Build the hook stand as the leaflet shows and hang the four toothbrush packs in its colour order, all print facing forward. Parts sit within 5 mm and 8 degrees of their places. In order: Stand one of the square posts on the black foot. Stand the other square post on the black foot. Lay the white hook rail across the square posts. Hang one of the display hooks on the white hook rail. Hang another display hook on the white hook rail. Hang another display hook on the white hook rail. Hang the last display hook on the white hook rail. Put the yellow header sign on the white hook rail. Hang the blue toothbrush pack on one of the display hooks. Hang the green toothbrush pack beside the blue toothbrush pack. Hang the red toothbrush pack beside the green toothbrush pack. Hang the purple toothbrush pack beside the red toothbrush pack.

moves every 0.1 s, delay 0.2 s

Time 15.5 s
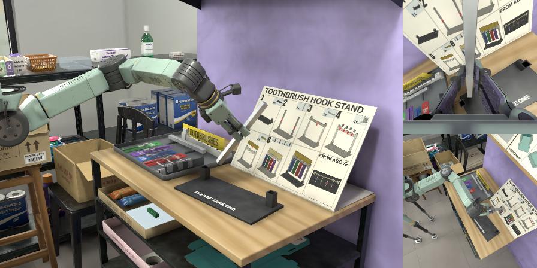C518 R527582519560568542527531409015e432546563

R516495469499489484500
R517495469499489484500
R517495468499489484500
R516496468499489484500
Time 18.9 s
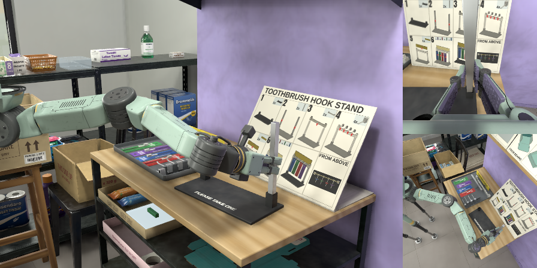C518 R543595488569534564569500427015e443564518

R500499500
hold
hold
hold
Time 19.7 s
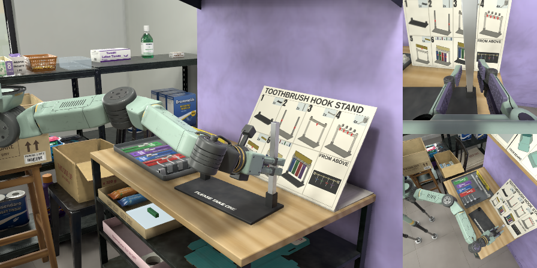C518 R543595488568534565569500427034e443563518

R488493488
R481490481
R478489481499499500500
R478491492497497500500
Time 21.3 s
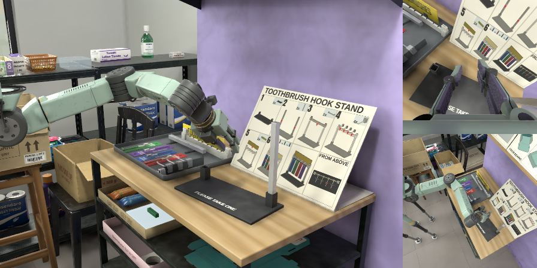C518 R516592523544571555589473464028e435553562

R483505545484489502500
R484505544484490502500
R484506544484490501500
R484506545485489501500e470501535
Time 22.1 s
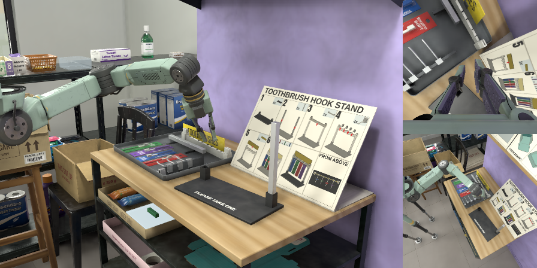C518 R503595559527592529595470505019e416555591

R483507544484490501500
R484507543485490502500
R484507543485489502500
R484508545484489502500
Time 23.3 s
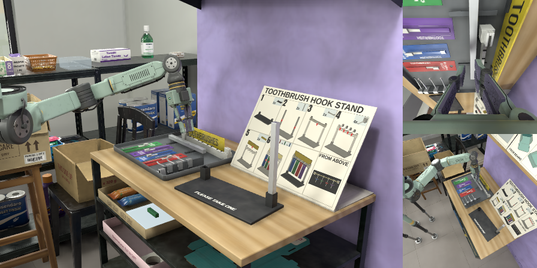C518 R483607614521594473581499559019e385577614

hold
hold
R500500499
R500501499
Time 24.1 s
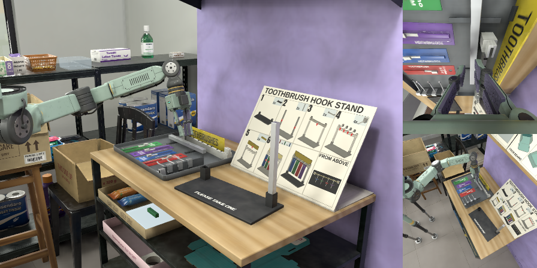C518 R482610612520594473580500560019e385580614

R500511495
R500508498
hold
R499504499
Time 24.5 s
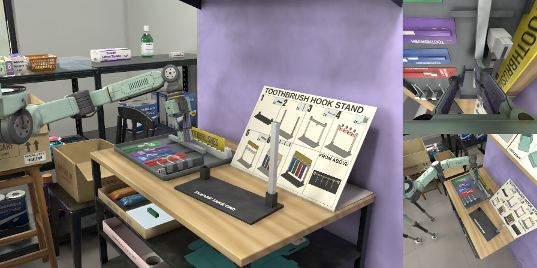C518 R482614610520594472581500559019e384582614

R496504497
R494504495
R495504497
R498502499500500501500
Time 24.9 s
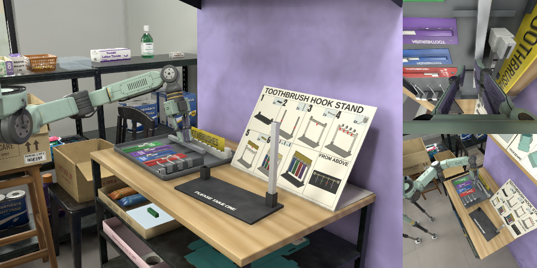C518 R481614609521594473581499559020e382583615

R501496504
R503488508
R505485512
R505488513
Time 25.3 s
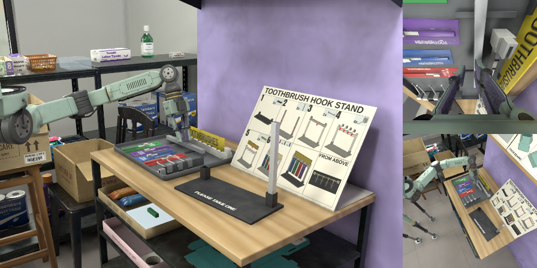C518 R481612610520594473581500559019e383581615

R503494509
hold
hold
hold
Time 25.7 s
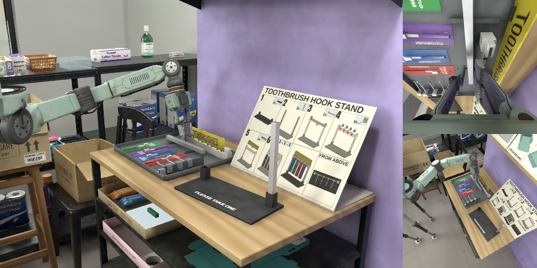C518 R482609614520594473581500559019e386579614

R501505499500498500500
R502510498499496500500
R503514497
R504515496
R504515495
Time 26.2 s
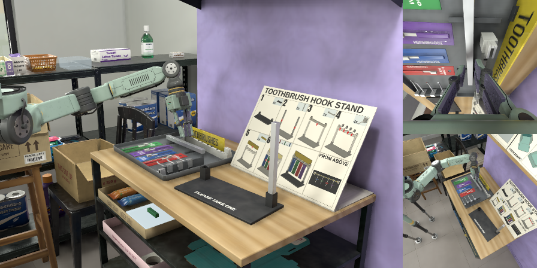C518 R483612613521594473579500562020e385581614

R503514496
R502511497
R502507498
R501505499
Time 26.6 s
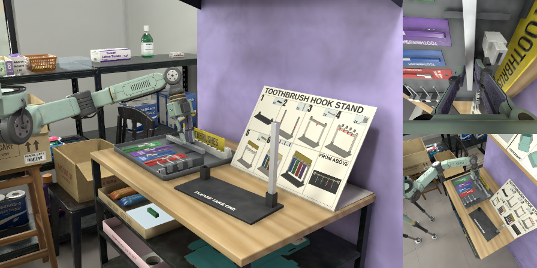C518 R484617612521594473579501562019e385583614

R501503499
hold
hold
R500500500500499500480
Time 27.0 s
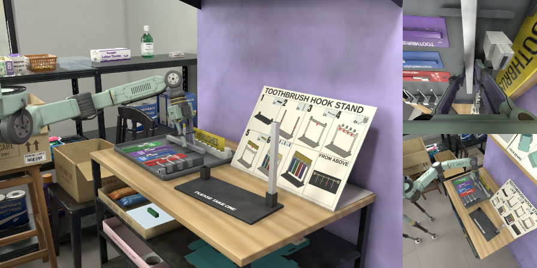C518 R485620611521594473579500562019e386584614

hold
hold
hold
hold
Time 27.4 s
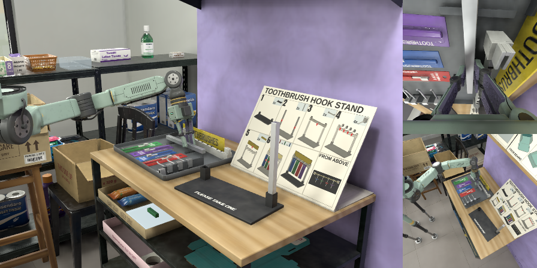C518 R485620611521594473578500563016e385584614

hold
hold
hold
R499492500
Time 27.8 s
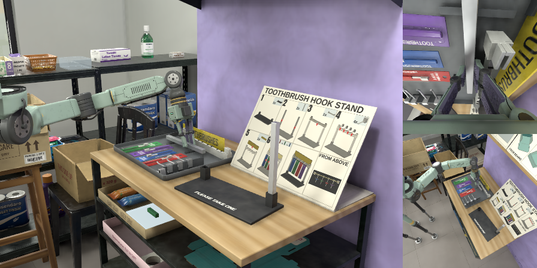C518 R485620611521594473578500562015e385584614

R500482499501501500500
R501475496503503499500
R502474490507504499500
R503477483511507499500
R504481478514510500500e506485497
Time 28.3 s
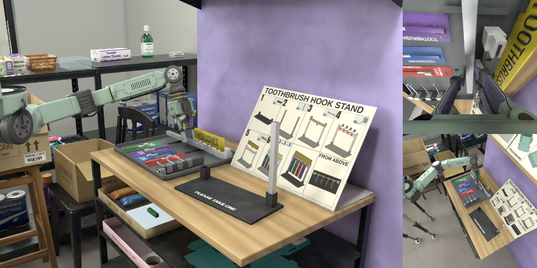C518 R485612610521594475580498560015e386579614

R504484476515511500500
R505485475515511499500
R505485475516511499500
R505486475516511499500
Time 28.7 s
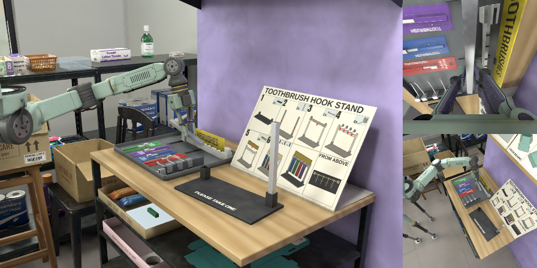C518 R487605601520598492587486547015e389572612

R505487475516511499500
R505487475516511499500
R505487476516511499500
R504488476515510499500
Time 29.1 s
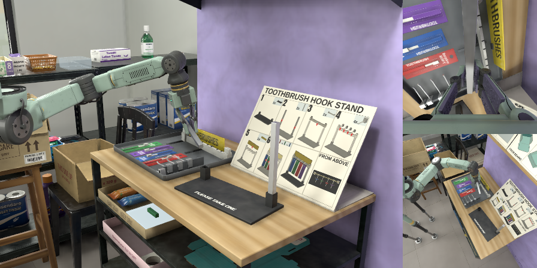C518 R489599590522597512593475528015e393564609

R504489476515510499500
R505489475516511499500
R505490475516511499500
R505490475516511499500
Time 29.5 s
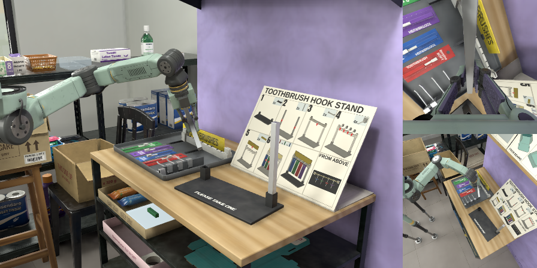C518 R490594580527591530595469507015e398556605

R505491476516510499500
R505491475516511499500
R505491474516511499500
R505492475515511499500
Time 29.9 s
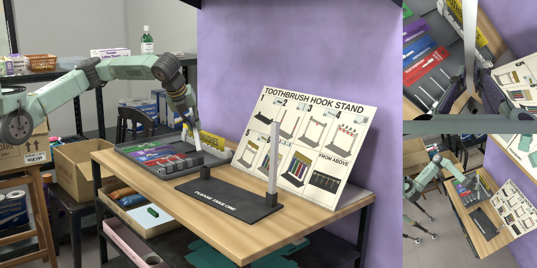C518 R492590569535582546594469484015e403548599

R505493475516511499500
R505493475516511499500
R505494475516510499500
R505495474515510499500
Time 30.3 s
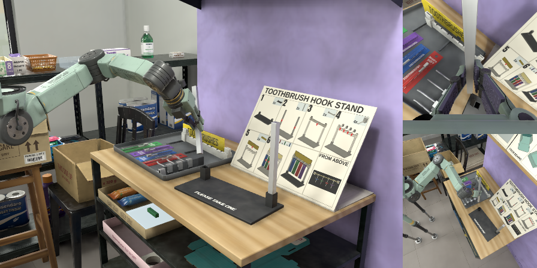C518 R494587559545569557589473463015e409542591

R505495474516511499500
R505495474516511499500e515493480
R505496474516511499500e517504485
R505498474516511499500e518507485
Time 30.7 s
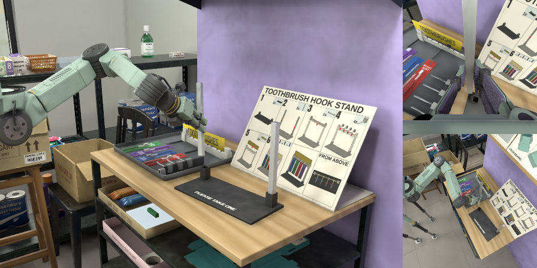C518 R496585549554556563582481447015e413538585

R505500477515510499500e514501484
R505501478513509499500
R503508485508506500500
R501515493504503500500
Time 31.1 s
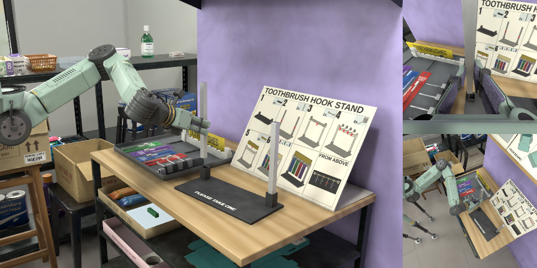C518 R498584538566538565572496430015e421539576

R500512499
hold
R500500500
R500500500
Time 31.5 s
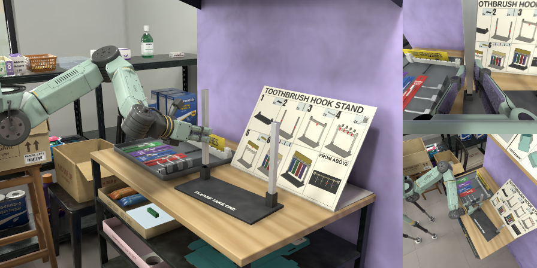C518 R499589535569534564569500427015e423540574

hold
R499501500
R499502500
R499503500
R500504500
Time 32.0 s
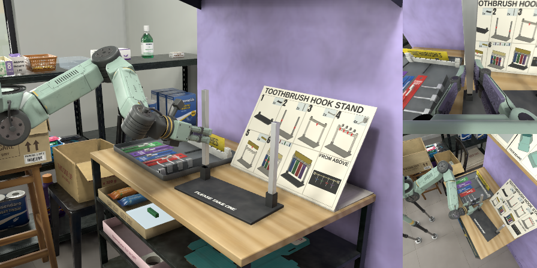C518 R499589535568534564569500427015e423541574

R500506500
R500508500
R500510500
R500512500
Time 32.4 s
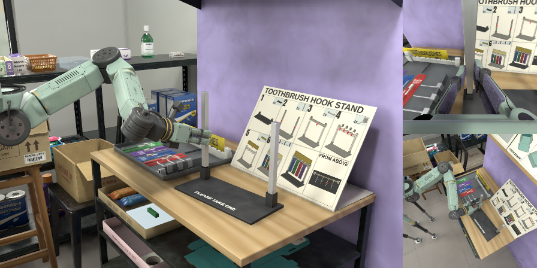C518 R499591535568534565569500427015e424542574

R500512500
R500512500
R499512500
R500512500
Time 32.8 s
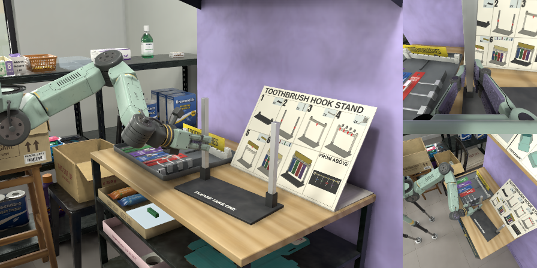C518 R499596535568534565569500427015e426545574

R500510500
R500507500
hold
R500501500
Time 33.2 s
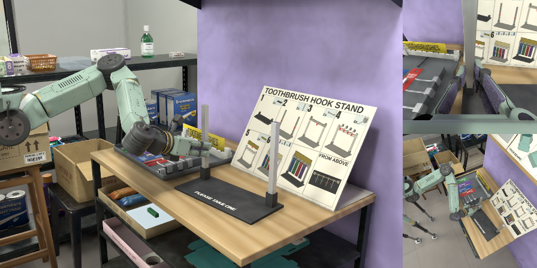C518 R499601535568534565569500427015e427547574

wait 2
R500500500500500501518
R500498500
R500498500500500500500
hold
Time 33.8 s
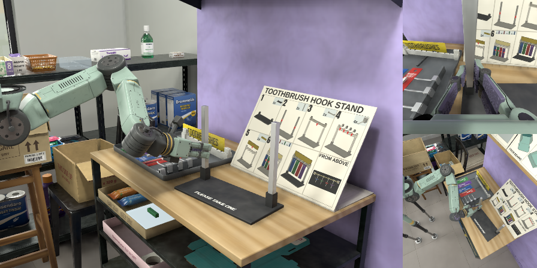C518 R499601535568534565569500427018e427547574

hold
hold
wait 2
R494497495
R488494489
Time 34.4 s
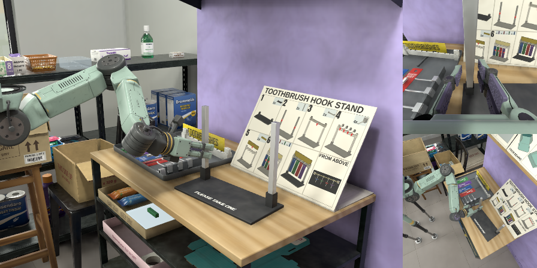C518 R499600535568534565569500427034e427547574

R483491485500502501500
R481491488501504502500
R482494498501508504500
R485497508500511506500
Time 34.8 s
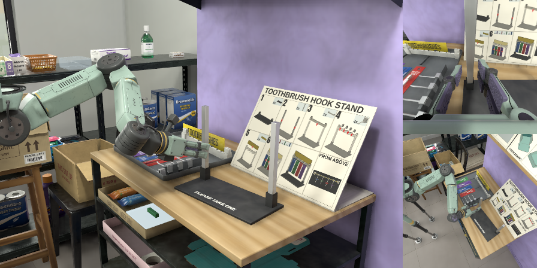C518 R493598530569535563567501426034e426545573

R487500516500514508500e467494537
R489501520501516509500e461504545
R492502521501517509500e457513547
R493501523501516509500e454518546
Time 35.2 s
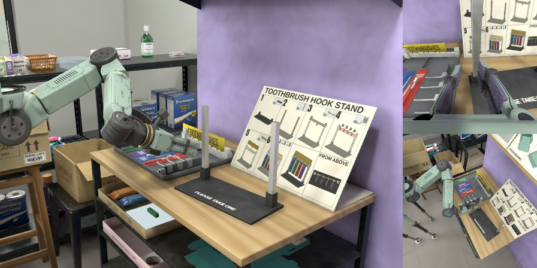C518 R487597534576541551553507415033e414543587

R495501525501516509500e451522544
R497501525501517509500e449523539
R499502526500517509500e448517530
R500502528500516509481
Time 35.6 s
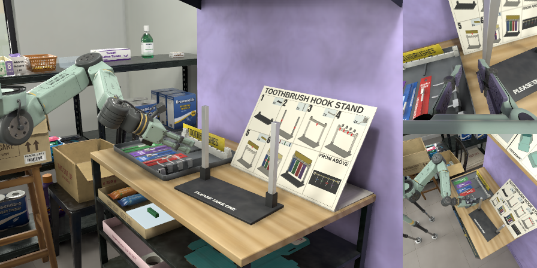C518 R484597544580551533530514406033e394551605

R502501530501516509500
R503502531501517509500
R504502531500517509500
R505502532500516509500
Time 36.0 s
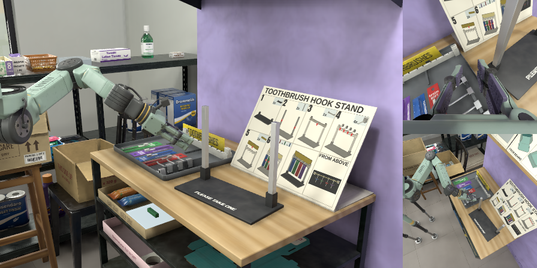C518 R485598556578561515505518402026e374553613

R506502532500516509500
R507503533500517509500
R507503533501517509500
R508503534501517509500
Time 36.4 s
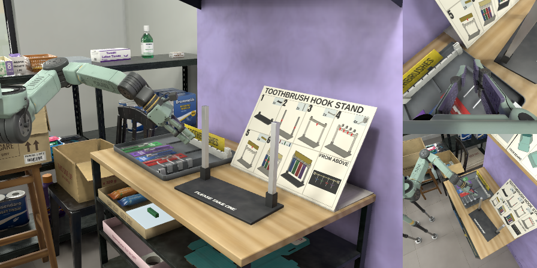C518 R487599569570571497479517404014e365554615

R508503533500517509500
R508504534500517509500
R508504533501517508500
R509503534501517508500
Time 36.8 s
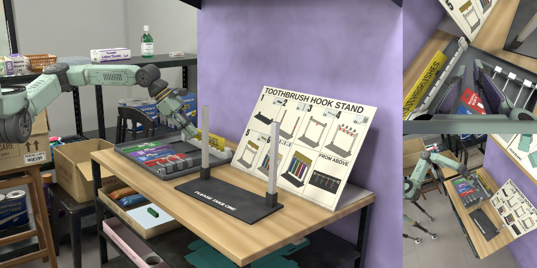C518 R491600583558580481454512412014e369561616

R509504535501517509500
R509505534501517509500
R508505534501516508500
R507506530501514507500
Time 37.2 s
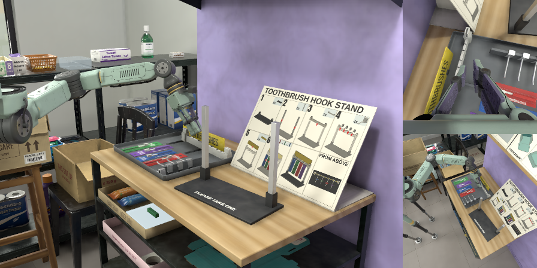C518 R494602598541586469433506426015e382565614

R505510521501510505500
R503513509
R500510502
hold
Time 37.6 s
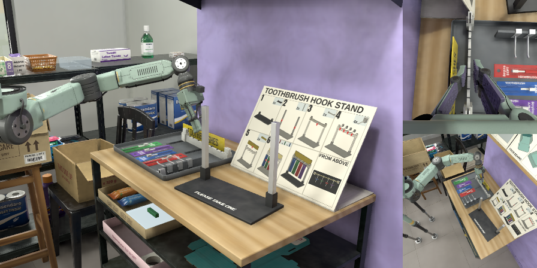C518 R497605608528589463420499440014e394567609

hold
hold
R502504499
R503508497
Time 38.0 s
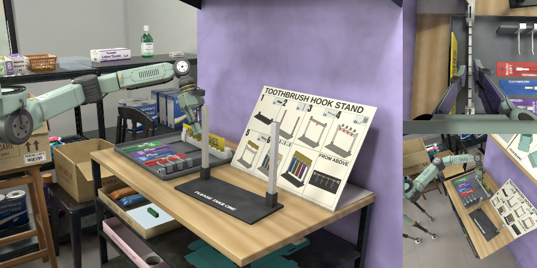C518 R497606608528589464421500439014e393567610

R504513494
R505516493
R505517494
R505515494
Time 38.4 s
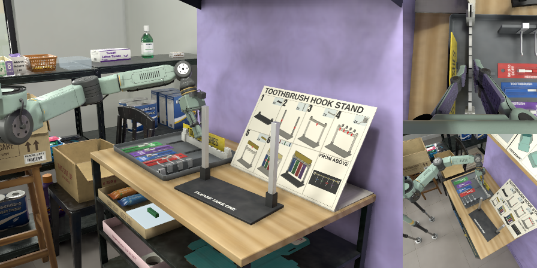C518 R498610607528589464421500439015e394570610

R504511495
R503508496
R501505498
R501503499
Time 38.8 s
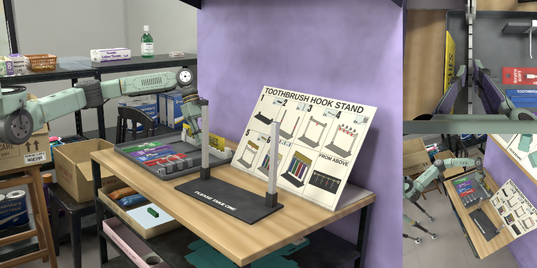C518 R500616604528589464421500439014e395572610

hold
hold
R500500500500501500485
hold
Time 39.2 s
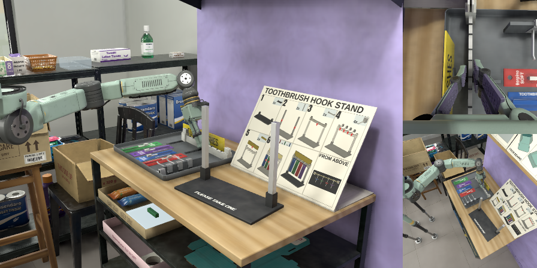C518 R501617604528589464421500439014e395572609

R500500500500500500500
hold
hold
hold
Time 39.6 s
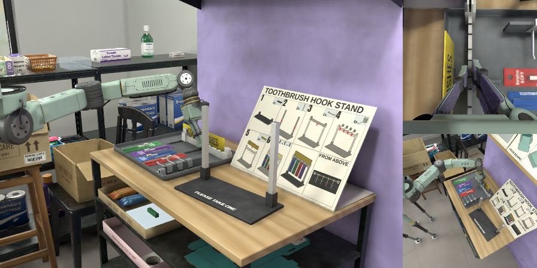C518 R501617604528589464420500440008e395573609

hold
hold
R500492500
R500482500
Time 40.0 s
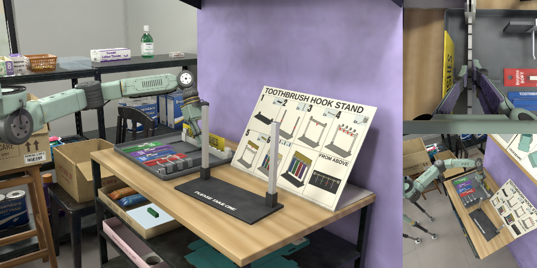C518 R501617604528589464420500440007e395573609

R500471500
R500465498
R502463491
R504462483500499500500
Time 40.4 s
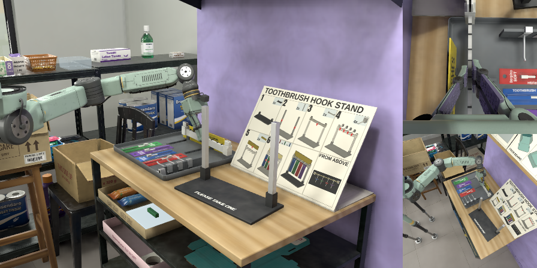C518 R501609604528589464420500440007e396569609

R507462473
R508462466500499499500
R509463462
R510464462499499499500
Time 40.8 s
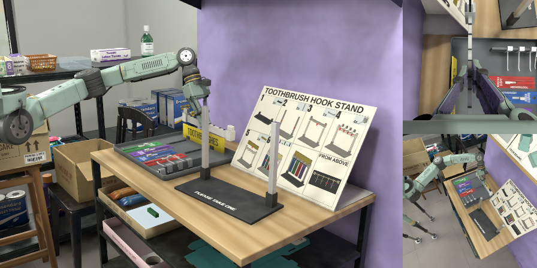C518 R503591593529589464421501439007e398559606

R510465461499499499500
R510467460499498499500
R510467458
R511469457499499499500
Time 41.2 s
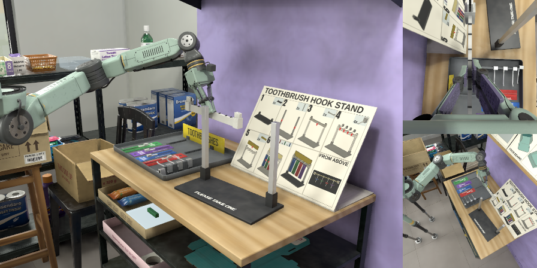C518 R507577577530588464422501437007e403551601

R511472458499499499500
R511473456499498499500
R511474453499498499500
R511476452499499499500e520494479
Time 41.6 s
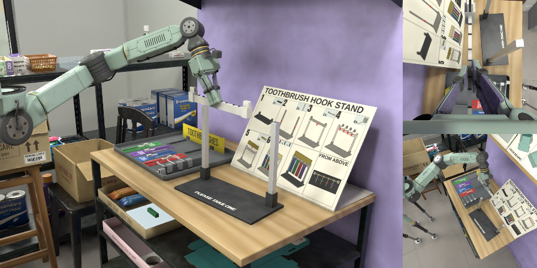C518 R511565559532588464424501435007e409544593

R512480452499499499500e523496477
R513484453499498500500e523500475
R513486450499498499500e522499474
R512489450499498499500
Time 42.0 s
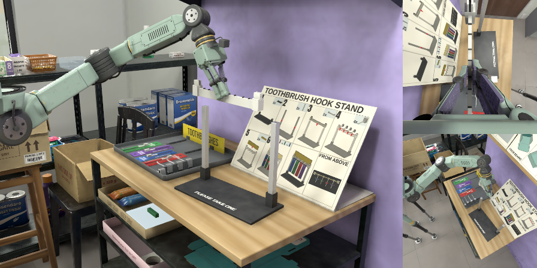C518 R516556538533587464425501434007e418542582

R511493452
R510498457499499500500e519504475
R507507472499499500500e514512488
R503515488
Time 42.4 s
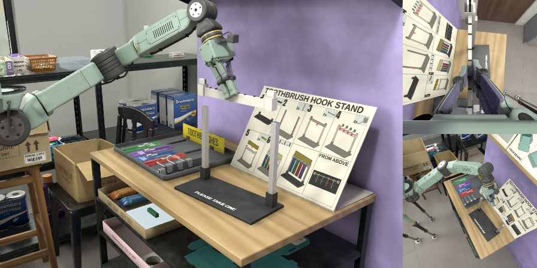C518 R521553518534587464427500432007e425541571

R501511499
R500504501
hold
hold
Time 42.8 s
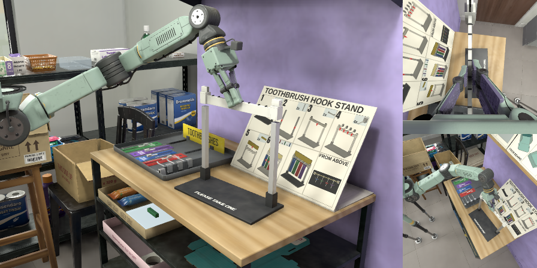C518 R522557515534587464427500432007e427544571

R499500499
R499502499
R499503499
R500504500
R500505500
